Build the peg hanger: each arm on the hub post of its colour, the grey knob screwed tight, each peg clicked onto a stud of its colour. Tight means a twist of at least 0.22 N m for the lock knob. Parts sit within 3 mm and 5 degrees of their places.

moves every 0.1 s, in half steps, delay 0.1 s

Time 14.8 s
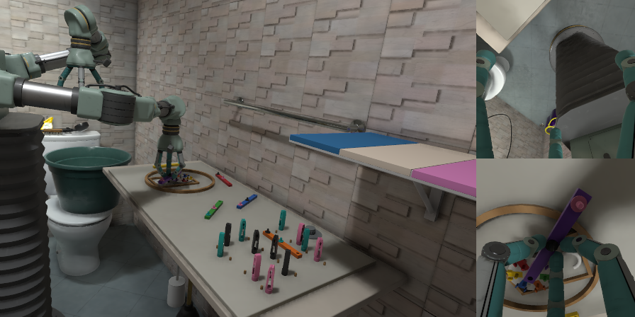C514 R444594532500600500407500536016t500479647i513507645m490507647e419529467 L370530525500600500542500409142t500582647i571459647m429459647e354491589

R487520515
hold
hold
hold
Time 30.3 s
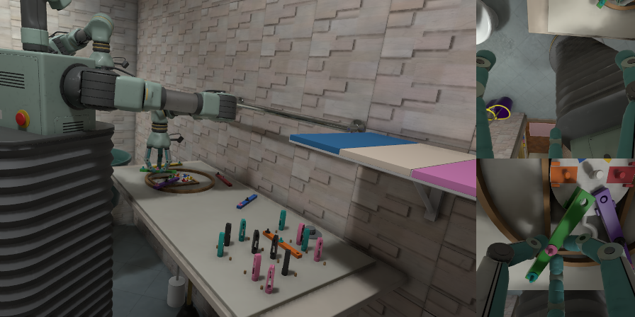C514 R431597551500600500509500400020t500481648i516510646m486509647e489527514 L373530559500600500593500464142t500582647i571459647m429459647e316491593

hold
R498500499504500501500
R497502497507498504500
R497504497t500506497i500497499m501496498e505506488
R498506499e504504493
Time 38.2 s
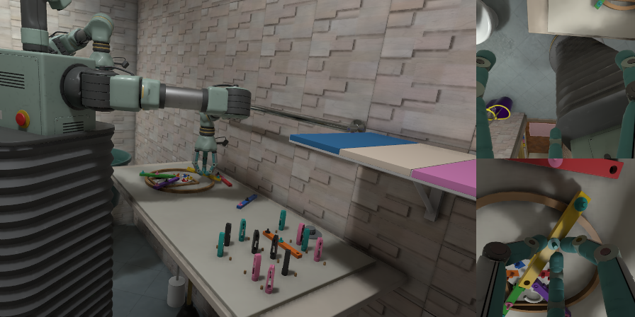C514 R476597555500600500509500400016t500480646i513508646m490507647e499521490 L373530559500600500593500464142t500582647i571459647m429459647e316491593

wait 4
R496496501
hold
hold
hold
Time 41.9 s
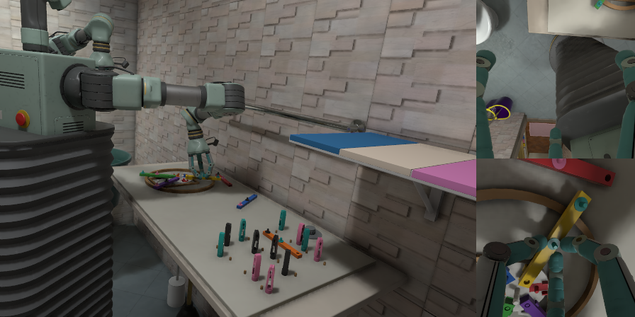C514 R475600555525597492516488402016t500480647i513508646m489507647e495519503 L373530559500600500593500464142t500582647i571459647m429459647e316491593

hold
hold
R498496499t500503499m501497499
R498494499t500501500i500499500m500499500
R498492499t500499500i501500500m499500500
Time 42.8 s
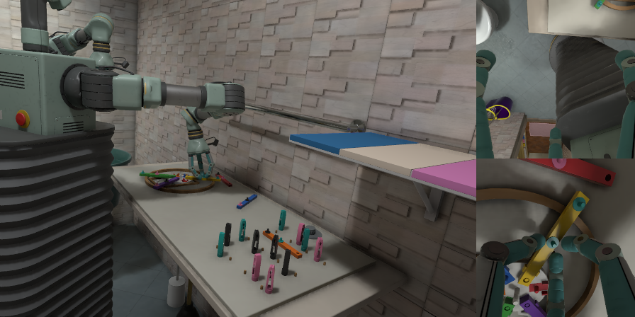C514 R475599554525597492516488402021t500477647i515509646m487508647e495519503 L373530559500600500593500464142t500582647i571459647m429459647e316491593

R523438476496486501500t500496500
R551454453493472504500
R574476431489458507500i503502500
R593498414488448509500
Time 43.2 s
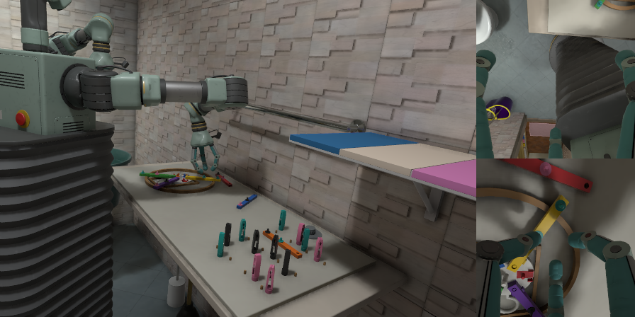C514 R480591551525597492525486404038t500472647i523513647m477514647e497514498 L373530559500600500593500464142t500582647i571459647m429459647e316491593

R603508406486442511500i501501500
R608510402486438511500
R610512400486436511500
R610510400486436511500
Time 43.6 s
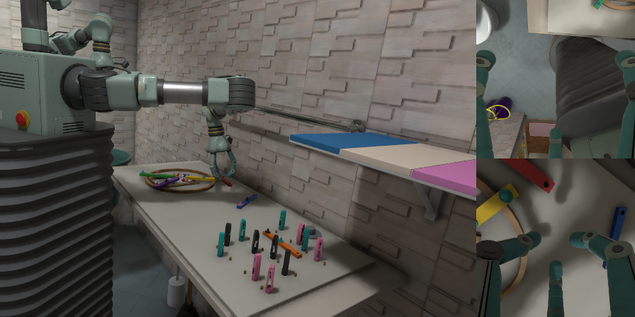C514 R498593534520598493558482421040t500472647i524514647m476514647e502514473 L373530558500600500593500464142t500582647i571459647m429459647e316491593

R606512401488436511500
R600510409490442511500
R589510417492448508500
R567512437493460506500
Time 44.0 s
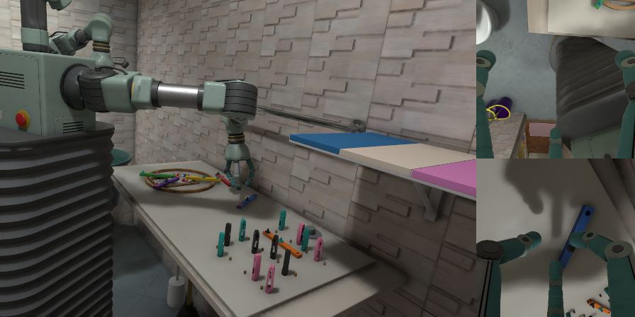C514 R513595521517598493580482442040t500472647i524514647m476514647e502516459 L373530558500600500593500464142t500582647i571459647m429459647e316491593

R544514459495472503500
R522512478
hold
hold
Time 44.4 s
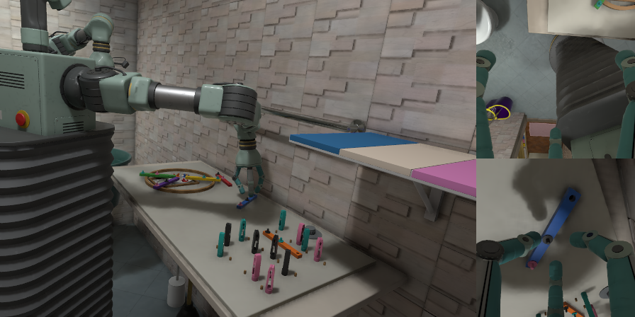C514 R521597514516599493588483455040t500472647i524514647m476514647e501518452 L373530558500600500593500464142t500582647i571459647m429459647e316491593

hold
hold
R497502497503500503500
R497510497504500509500
R497516495505500513500
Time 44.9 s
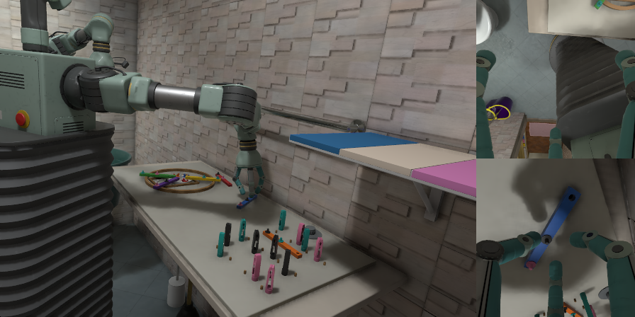C514 R521598514515599493588483456040t500472647i524514647m476514647e501519452 L373530559500600500593500464142t500582647i571459647m429459647e316491593

R495520495508500515500
R495520497508500517500
R497520497508500515500
R498516499508500515500
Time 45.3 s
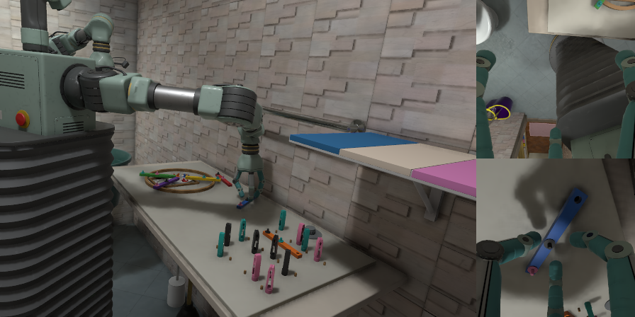C514 R520602514507600497589493455040t500472647i524514647m476514647e500520451 L373530559500600500593500464142t500582647i571459647m429459647e316491593

R500514498507500511500
hold
R500502498503500503500
hold
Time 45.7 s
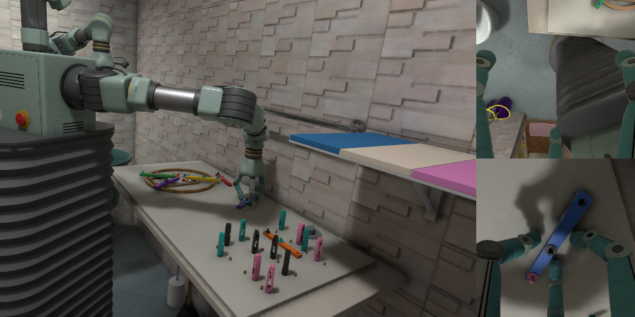C514 R521604514501600500589499455040t500472647i524514647m476514647e500520450 L373530559500600500593500464142t500582647i571459647m429459647e316491593

hold
hold
R498498499t500505500i496498500m505497500
R496500499t500506500i496497500
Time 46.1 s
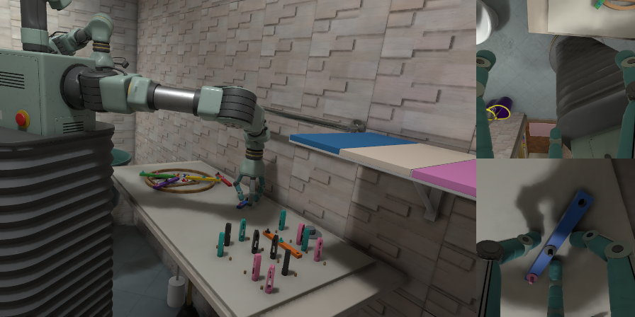C514 R521605514500600500589500455038t500473647i523514647m476514647e500520450 L373530559500600500593500464142t500582647i571459647m429459647e316491593

Rt500506500i495497500m505497500
Rt500506500i495497500m506497500
Rt500506500i495497500m506496500
R498500500t500506500i495497500m506496499
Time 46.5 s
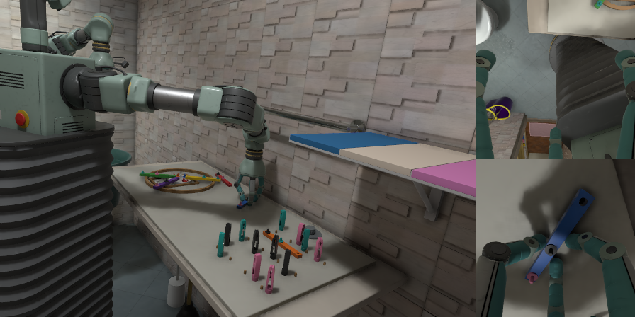C514 R520605513500600500589500455028t500480647i518511647m479513648e500520450 L373530558500600500593500464142t500582647i571459647m429459647e316491593

Rt500501500i499499500m507495499
Rt500500499
Rm507495499
R498500500m508495498
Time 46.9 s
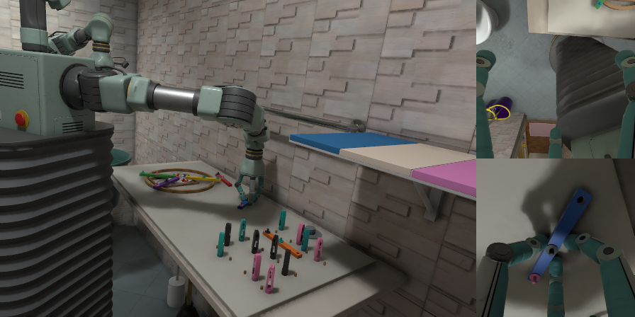C514 R520604513500600500589500455025t500481647i517510647m481512648e500520451 L373530558500600500593500464142t500582647i571459647m429459647e316491593

R497492503499500494500m508494498
R497482503495500489500m508495498
R494468501492500481500m507495499
R494456499490500476500t500505498i495497498m504497498
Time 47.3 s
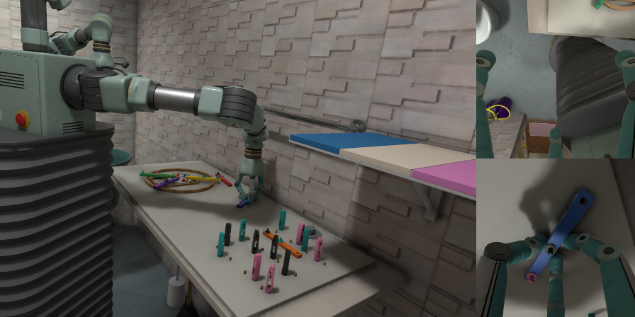C514 R521604514503600498589496455021t500480647i517510647m487509648e501520451 L373530559500600500593500464142t500582647i571459647m429459647e316491593

R492456500491504478500t500506498m503497497
R489460505494510483500m502497497
R478470520500530490500t500505498i498498499m502496498
R462478538507554494500i499497499
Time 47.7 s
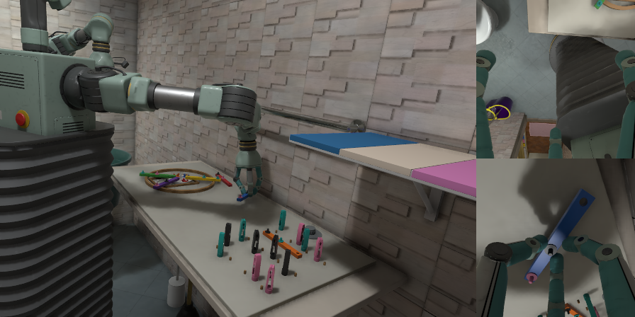C514 R520597514514599493587484453018t500481647i514509646m488509647e501519451 L373530558500600500593500464142t500582647i571459647m429459647e316491593

R443484557512580497500
R430486570516600498500
R422486578518614498500
R416484581518620498500m501495498
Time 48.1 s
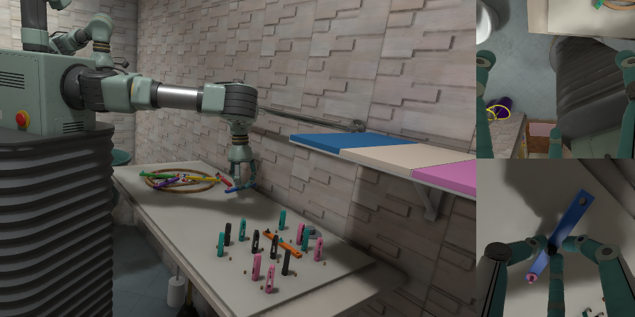C514 R512595523514599493559487421018t500480647i514509646m488509647e501518457 L373530559500600500593500464142t500582647i571459647m429459647e316491593

R415484582518624500500
R415486582518624500500e498496589
R416486581516624500500
R417486583515624501500
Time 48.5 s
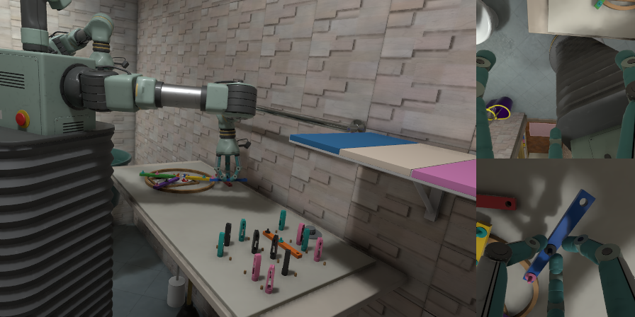C514 R499593536510599495497495400018t500480647i514509646m487508646e502517470 L373530559500600500593500464142t500582647i571459647m429459647e316491593

R416486581513624503500
R417486583513624503500
R417484583513624503500
R416484581511626502500
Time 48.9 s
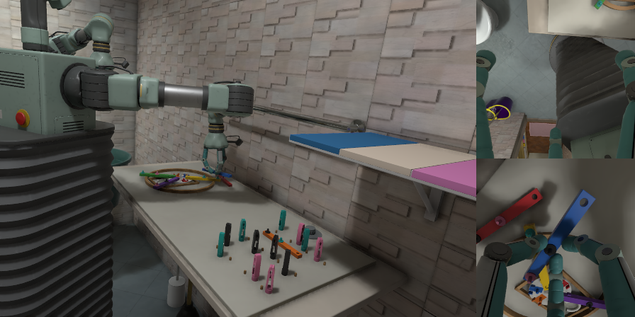C514 R484591551506600497429502430018t500480647i514509646m487508646e500519487 L373530559500600500593500464142t500582647i571459647m429459647e316491593

R416484581509626502500
R416486581507626504500
R416488581507622504500
R422490578507616504500
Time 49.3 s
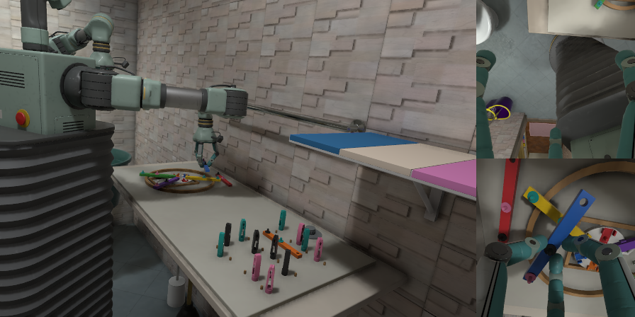C514 R471589565502600498400502491018t500480647i514509646m487508646e496523501 L373530559500600500593500464142t500582647i571459647m429459647e316491593

R433504565505600503500e465524576
R446522550503578503500e470532556
R466538531503550503500e477534540
R481544515502526501500
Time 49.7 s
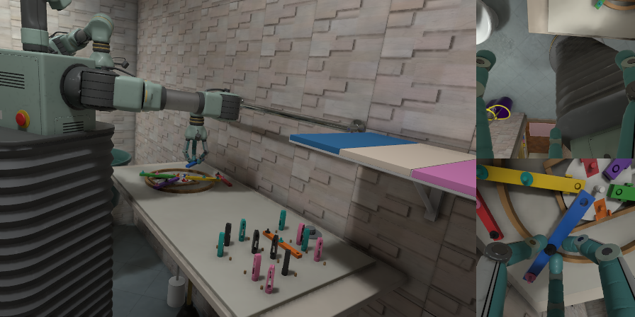C514 R463591574500600499406501535018t500480647i514509646m487508646e492526509 L373530559500600500593500464142t500582647i571459647m429459647e316491593

R493534506
hold
hold
hold
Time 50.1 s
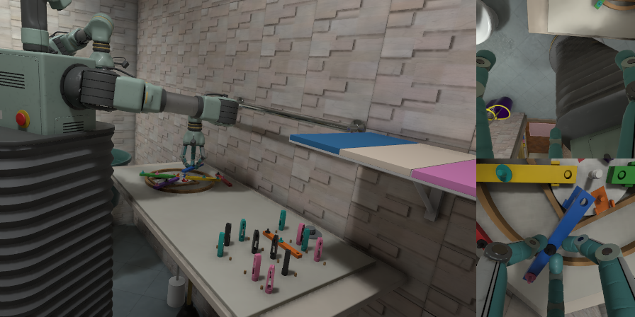C514 R461597575500600500409500542018t500480647i514509646m487508646e490530511 L373530559500600500593500464142t500582647i571459647m429459647e316491593

hold
R496500499495498495500
R496504499492496492500
R496506501
R498506500
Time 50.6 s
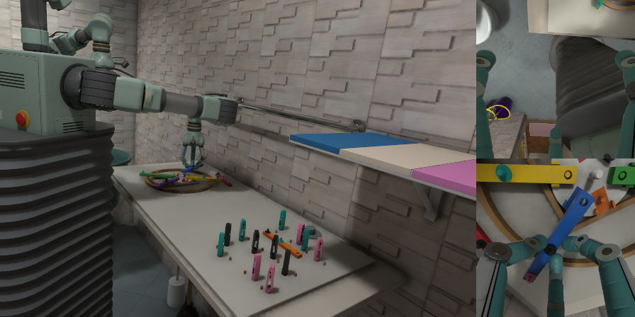C514 R461597575502600498409503541018t500480647i514509646m487508646e489530513 L373530558500600500593500464142t500582647i571459647m429459647e316491593

R498508499
R498510499
R498516499
R498516499
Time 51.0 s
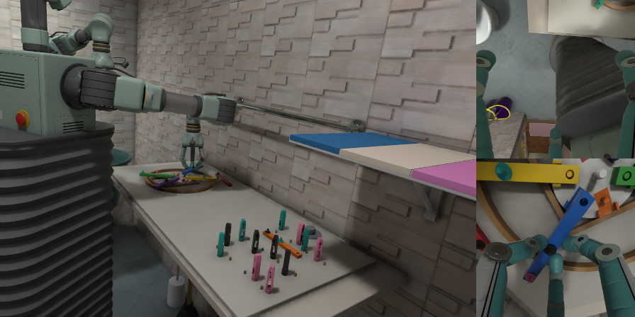C514 R461599575504600497408505540018t500480647i514509646m487508646e489531514 L373530559500600500593500464142t500582647i571459647m429459647e316491593

R498514499
hold
hold
hold
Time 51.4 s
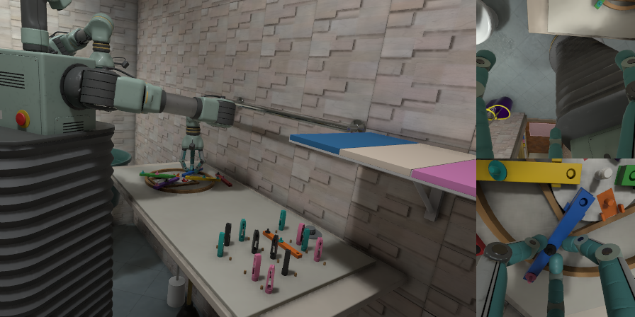C514 R461602575504600497408505540018t500480647i514509646m487508646e488532514 L373530559500600500593500464142t500582647i571459647m429459647e316491593

hold
R498494499t500503499i500498500m501498500
Rt500501500i499500500m501500500
R498492499t500498500i501501500m499501500
R500490498t500497500i503501500m497501500
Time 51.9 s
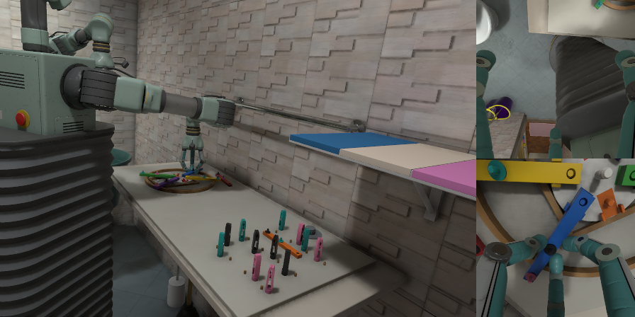C514 R461602575504600497408505540019t500480647i514509646m487508647e488532514 L373530559500600500593500464142t500582647i571459647m429459647e316491593

R500478498t500496500i504502500m496501500
R503466497501500498500t500493500i508504500m491505500
R521462493505502495500t500495499i507504500m491505500
R542468486508506490500i506503500
